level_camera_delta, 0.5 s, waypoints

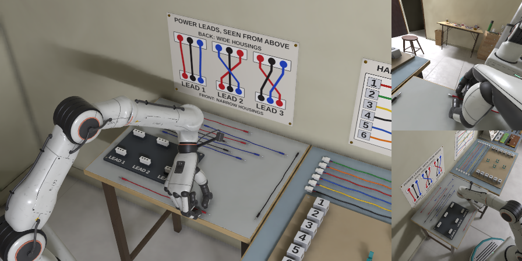R -52 1246 1094, 34 91 -22, -54 0 -84, 4, tips 24 48 155, 25 85 157, 9 62 106, -14 57 94, -30 55 85. Base. Camera 2030, -4 64 77, 100 6 0

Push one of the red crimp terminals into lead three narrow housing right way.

R500503500500500500501t500499500i500501500m500500499r500500500l501500500 B500500500
